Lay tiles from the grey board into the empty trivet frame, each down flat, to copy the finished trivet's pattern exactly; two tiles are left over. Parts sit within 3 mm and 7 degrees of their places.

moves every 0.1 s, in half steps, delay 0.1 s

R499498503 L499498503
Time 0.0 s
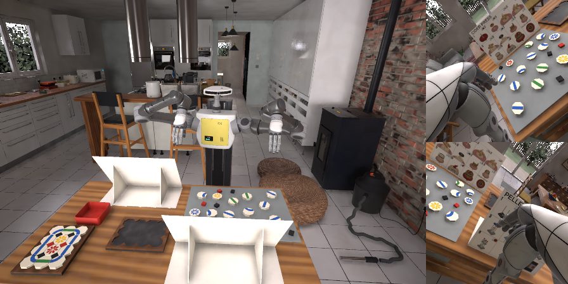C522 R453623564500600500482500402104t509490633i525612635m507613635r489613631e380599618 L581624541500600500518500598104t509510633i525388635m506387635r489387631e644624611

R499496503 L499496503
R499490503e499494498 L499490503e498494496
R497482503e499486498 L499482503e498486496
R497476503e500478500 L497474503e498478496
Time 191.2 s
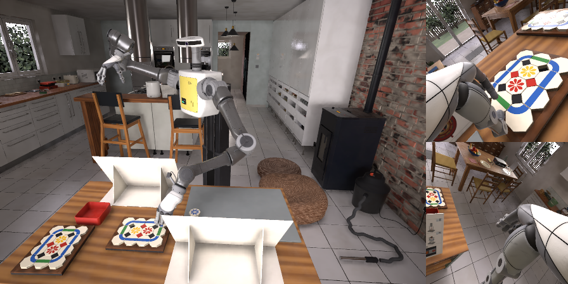C522 R355543582500600500420500439104t509490633i525612635m507613635r489613631e338519671 L451677450482598505540503592012t516469623i518429624m507453580r489457571e547612520

L617500512500472500500
L615500509499472498500
L614500507499474498500e559488544
L615500504501474497500e555484541
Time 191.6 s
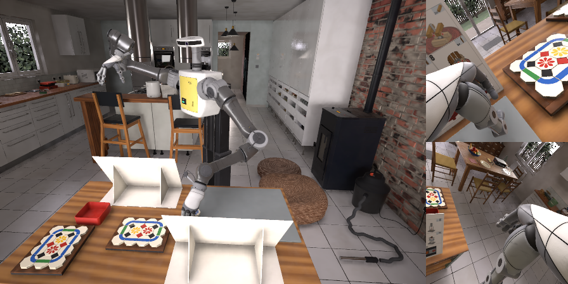C522 R355543582500600500420500439104t509490633i525612635m507613635r489613631e338519671 L476677452481598501521503598012t516469623i518429624m507453580r489457571e562610531

L615500502502472499500e549486542
L614500500500472500500e543488544
L613500499499472498500e538488542
L614500496499472498500
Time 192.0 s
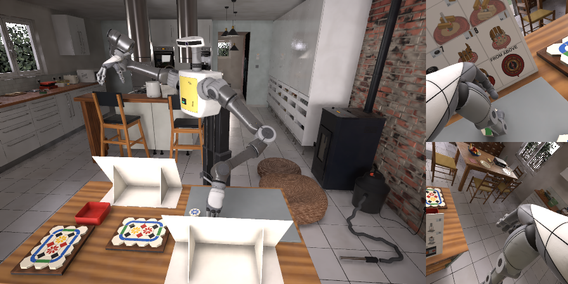C522 R355543582500600500420500439104t509490633i525612635m507613635r489613631e338519671 L500677451481598497501503600012t516469623i518429624m507453580r489457571e572607540

L613500494499474498500
L613498494499474498500
L611498495499472498500
L611498495499472498500e522488525
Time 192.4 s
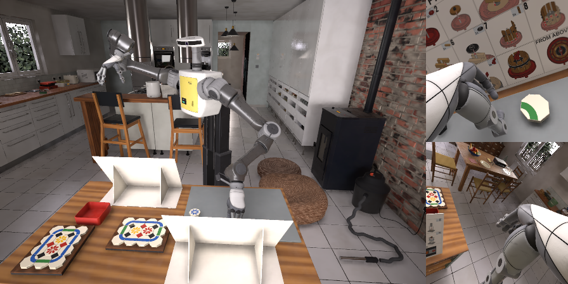C522 R355543582500600500420500439104t509490633i525612635m507613635r489613631e338519671 L524677449483598494481503598012t516469623i518429624m507453580r489457571e579605548

L611498495499474498500
L611500493499474498500
L605502496499474498500
L592506497499476498500
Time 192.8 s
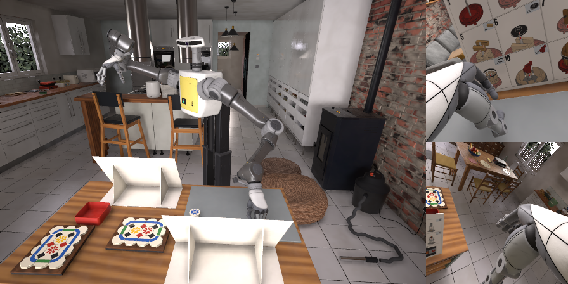C522 R355543582500600500420500439104t509490633i525612635m507613635r489613631e338520671 L548677447484598491462503592012t516469623i518429624m507453580r489457571e583602553

L577508497499482498500
L555514500499488498500e499504503
L534516503499492498500e496508500
L516510502e494508501
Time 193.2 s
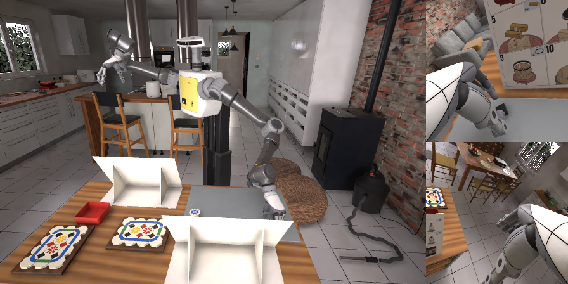C522 R355543582500600500420500439104t509490633i525612635m507613635r489613631e338520671 L563680446486598489451503587012t516469623i518429624m507453580r489457571e583603555

Le496504500
hold
L499498503498498501500
hold
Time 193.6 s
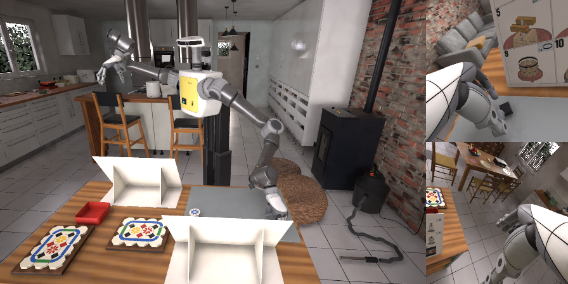C522 R355543582500600500420500439104t509490633i525612635m507613635r489613631e338519671 L564681446487598489450503587012t516469623i518429624m507453580r489457571e582604555

L499496503500500500500
L499496503
L499500503
L494508501
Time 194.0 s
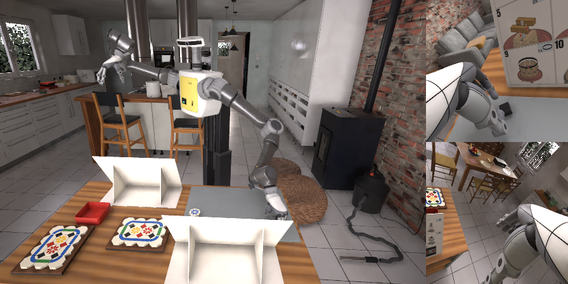C522 R355543582500600500420500439104t509490633i525612635m507613635r489613631e338519671 L564681446487598488450503586012t516469623i518429624m507453580r489457571e582604555

L488516497
L490518498
L498514501
L499506503
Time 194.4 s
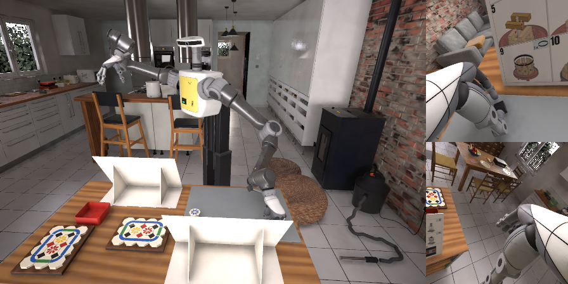C522 R355543582500600500420500439104t509490633i525612635m507613635r489613631e338519671 L562685445487598488450503586012t516469623i518429624m507453580r489457571e580607554

hold
L502498504
hold
hold
hold
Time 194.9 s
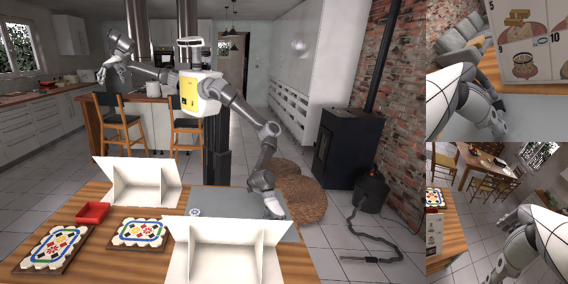C522 R355543582500600500420500439104t509490633i525612635m507613635r489613631e338519671 L562686445487598488450503586012t516469623i518429624m507453580r489457571e580607554

Lt501496500i500504500
Lt501494500i500506500
Lt501494500i501506500
Lt501494500i501506500
Lt500498499i500502499
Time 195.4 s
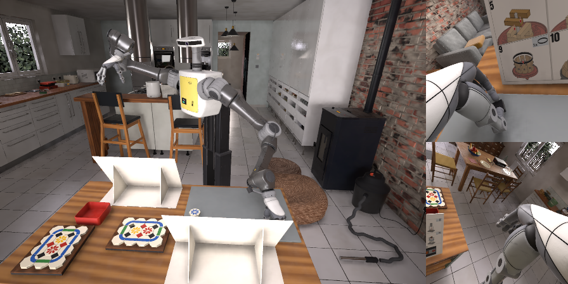C522 R355543582500600500420500439104t509490633i525612635m507613635r489613631e338519671 L562685445487598488450503586005t517464623i519434625m507453580r489457571e580607554

Lt501494498i501506497m500500499r500500499
Lt501491496i502509495m500500496r500500497
Lt501489496i502511495
L499488503t501489496m500500497r500500497
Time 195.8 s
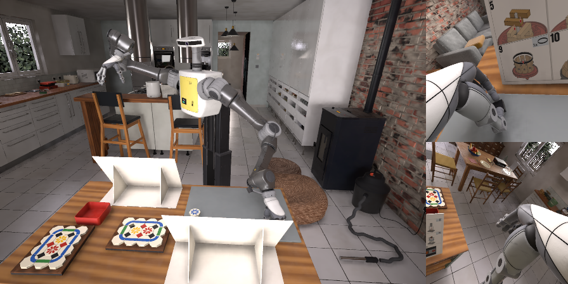C522 R355543582500600500420500439104t509490633i525612635m507613635r489613631e338519671 L562686445487598488450503586005t517464623i519434625m507453577r489457568e580607554

L497470503t501488496i501512495m500500497r500500497
L478456505500506500500t501488496m500500497r500500497
L447452508500514500500e516472493
L417462510498520501500t501488496i502512494m500500497r500499497e508480488
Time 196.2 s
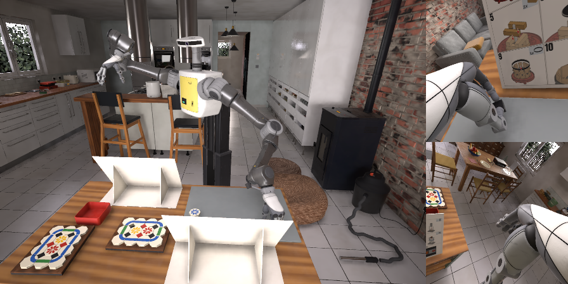C522 R355543582500600500420500439104t509490633i525612635m507613635r489613631e338519671 L557678446486598489454504589005t517464623i518434625m507453573r489457565e583603554

L398478512499524503500
L389490511501528502500t501488496m500500497r500499497
L387494512501528502500
L387496510499528503500t501488495m500499497r500499498
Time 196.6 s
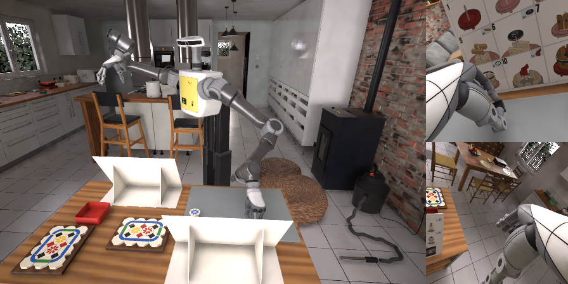C522 R355543582500600500420500439104t509490633i525612635m507613635r489613631e338519671 L534675448484598491471504596005t517464623i518434625m507453570r489455562e580604550

L388498509499528503500e476510465
L388498508499528503500
L389498507502528504500t501488496r500499500
L389496505502528504500
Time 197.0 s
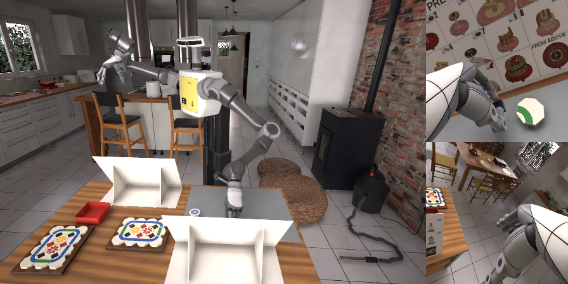C522 R355543582500600500420500439104t509490633i525612635m507613635r489613631e338519671 L510676450481598495492504600005t517464623i518434625m507452568r489454560e575606543

L389496505501528502500
L387496506499528503500
L389496505499528503500e453508448
L388496503501528502500
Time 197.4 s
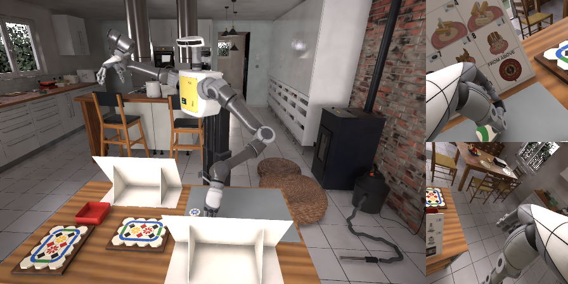C522 R355543582500600500420500439104t509490633i525612635m507613635r489613631e338519671 L485676451480598499512504599005t517464623i518434625m507452568r489454561e565609533

L389496501501528502500
L388496503502528504500
L388496503502526504500
L390496502499526503500
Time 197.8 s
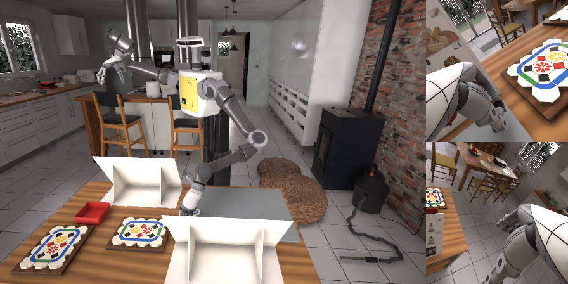C522 R355543582500600500420500439104t509490633i525612635m507613635r489613631e338519671 L461676451479598504532503595005t517464623i518434625m507452568r489454561e552611522

L388496503499528503500
L388496503501528502500
L387494501501528502500e417494449
L388496503502526504500e414492453
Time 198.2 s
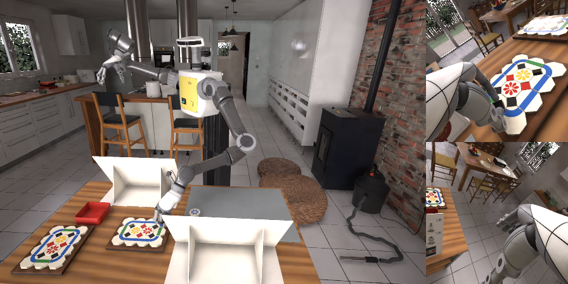C522 R355543582500600500420500439104t509490633i525612635m507613635r489613631e338519671 L436676451479597509551503586005t517464623i518434625m507452568r489454561e536611513

L392498503501526502500
L399500505501524502500
L413504505501522502500
L434510505499516503500
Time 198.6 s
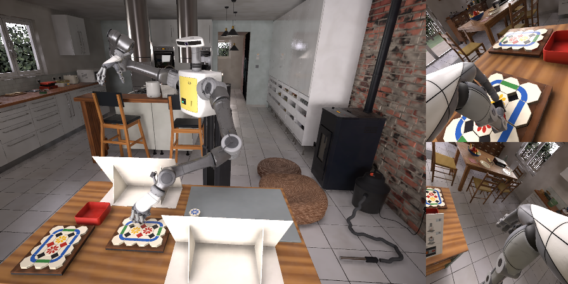C522 R355543582500600500420500439104t509490633i525612635m507613635r489613631e338519671 L414677452480597514566503575005t517464623i518434625m507452568r489454561e518610506

L458514503499510503500
L477514503
L495506502500502500500
hold
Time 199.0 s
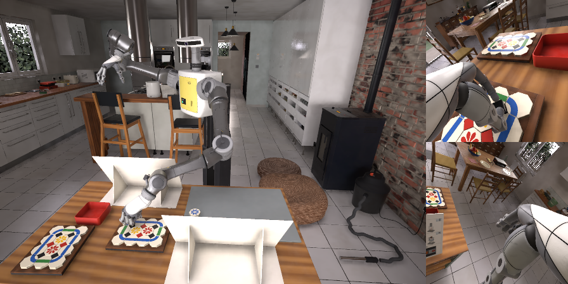C522 R355543582500600500420500439104t509490633i525612635m507613635r489613631e338519671 L408680452480597515569503572005t517464623i518434625m507452568r489454561e512610505

hold
L501496502
L499498503497500499500
L498500501495500493500
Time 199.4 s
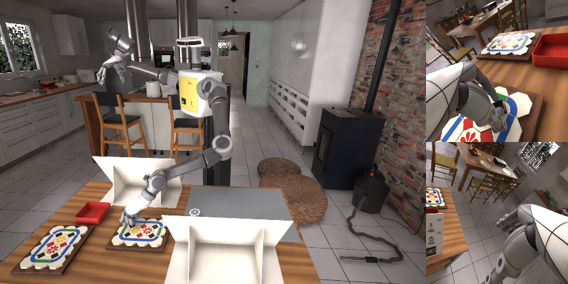C522 R355543582500600500420500439104t509490633i525612635m507613635r489613631e338519671 L408680452481597514570503572005t517464623i518434625m507452568r489454561e512611505

L499502503494498492500
L499502503
L501508502
L501512502
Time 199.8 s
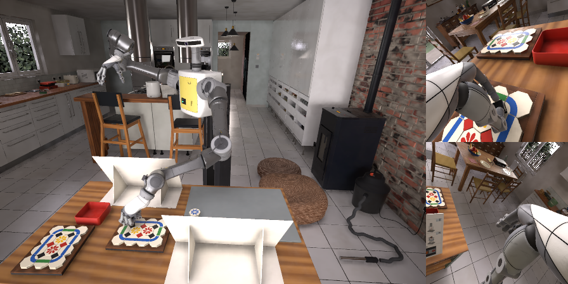C522 R355543582500600500420500439104t509490633i525612635m507613635r489613631e338519671 L408681452484598512569503572005t517464623i518434625m507452568r489454561e510612506

L502512504
L502510504
L502506504
hold
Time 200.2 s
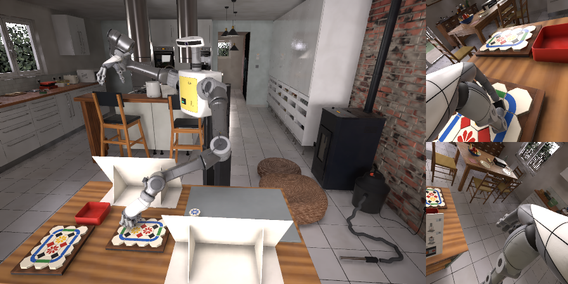C522 R355543582500600500420500439104t509490633i525612635m507613635r489613631e338519671 L408684452484598512569503572006t517465623i518434624m507452568r489454561e509613507

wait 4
L501496502
hold
hold
hold
Lt501494498i501506498
Lt500499500i500501500
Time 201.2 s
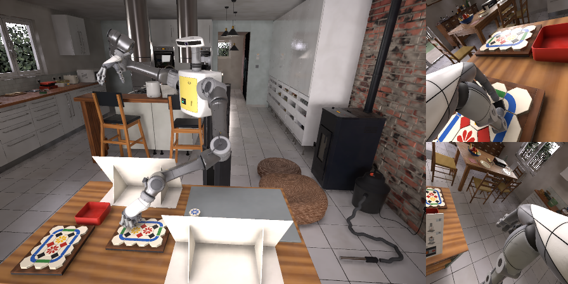C522 R355543582500600500420500439104t509490633i525612635m507613635r489613631e338519671 L408684452484598512569503572006t517465623i518434624m507452568r489454561e509613507

Lt500501500i500499500
hold
Lt500502500i500498500
Lt499504499i499496499m500501505r500502504
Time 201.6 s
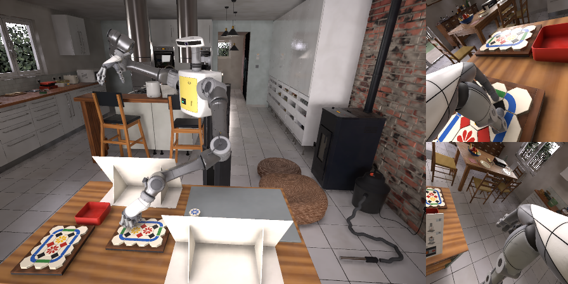C522 R355543582500600500420500439104t509490633i525612635m507613635r489613631e338519671 L408684452484598512569503572007t517466623i518433624m507452568r489454561e509613507

Li499496499m500501506r500501506
Lm500500507r500501506
Li500499500m500500507r500501506
Lm500500506r500501505
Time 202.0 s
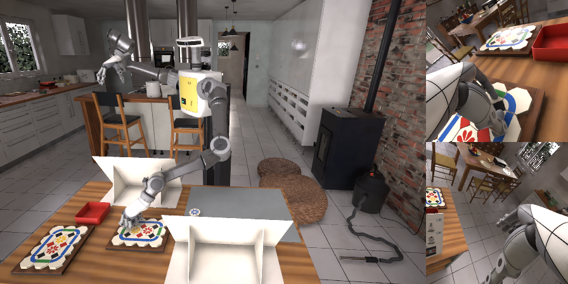C522 R355543582500600500420500439104t509490633i525612635m507613635r489613631e338519671 L408684452484598512569503572012t516469622i518429624m507453576r489456568e509613507

L502482504r500501503
L502456504
L503452501
L501474502
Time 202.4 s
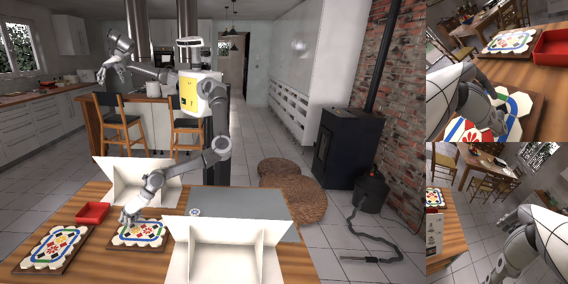C522 R355543582500600500420500439104t509490633i525612635m507613635r489613631e338519671 L409677452484598511569503572012t516469622i518429624m507453580r489457571e512610505

L499492503
hold
hold
L502476504t499503500i499497500
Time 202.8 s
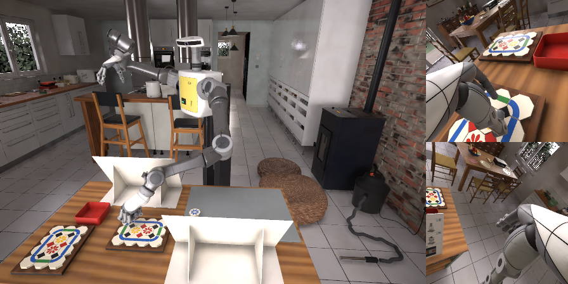C522 R355543582500600500420500439104t509490633i525612635m507613635r489613631e338519671 L408677452484598512569503572012t516469622i518429624m507453580r489457571e512610505

L503448503t499507500i499493500
L510422502t499510500i499491500
L517404504t498511501i499490501
L534398503t498511505i499490505e544440472
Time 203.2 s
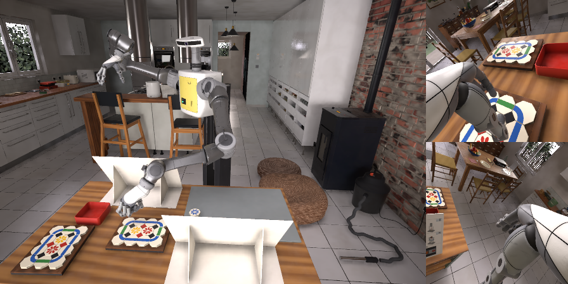C522 R355543582500600500420500439104t509490633i525612635m507613635r489613631e338519671 L410662452484598511569503572027t515479623i517419624m507453580r489457571e517604501

L549404503t498510508i500493507
L571422504t497511510i500493509
L592444506t498510506i501492506
L605466506t498510502i500487503
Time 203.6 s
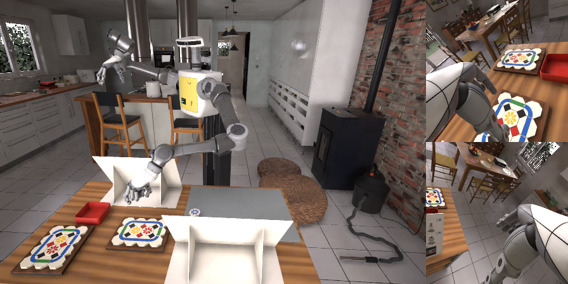C522 R355543582500600500420500439104t509490633i525612635m507613635r489613631e338519671 L424646452484598511569503572047t511494634i516407634m507453580r489457571e533591499

L611486504t499509500i500487501
L611496504t499509500i500491501
L607500506t498511499i500490499
L596502504
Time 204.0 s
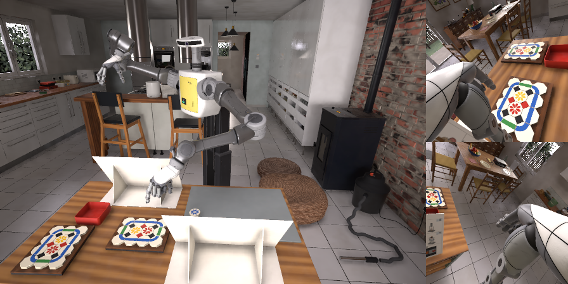C522 R355543582500600500420500439104t509490633i525612635m507613635r489613631e338519671 L448644453484598511569503572067t509506634i516392635m507453580r489457571e553578503

L579502505
L559502505
L541502504
L523500503
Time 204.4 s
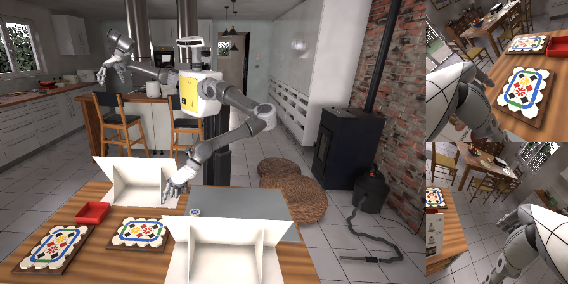C522 R355543582500600500420500439104t509490633i525612635m507613635r489613631e338519671 L461645453484598511569503572074t509510633i516388634m507453580r489457571e561570507

L508500503
hold
hold
hold
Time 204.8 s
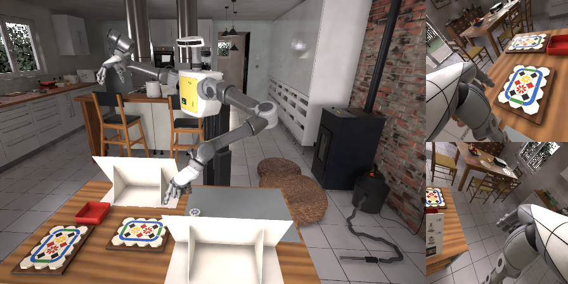C522 R355543582500600500420500439104t509490633i525612635m507613635r489613631e338519671 L462645453484598512569503572074t509510633i516388634m507453580r489457571e562569507

hold
hold
hold
hold
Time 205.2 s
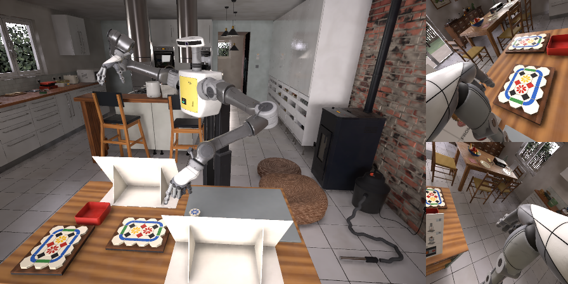C522 R355543582500600500420500439104t509490633i525612635m507613635r489613631e338519671 L462645453484598512569503572074t509510633i516388634m507453580r489457571e562569507

hold
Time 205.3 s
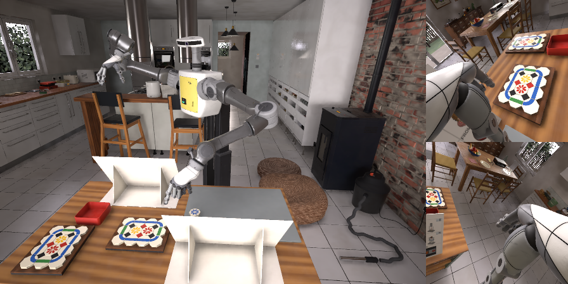C522 R355543582500600500420500439104t509490633i525612635m507613635r489613631e338519671 L462645453484598512569503572074t509510633i516388634m507453580r489457571e562569507

hold
hold
hold
hold
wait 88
done
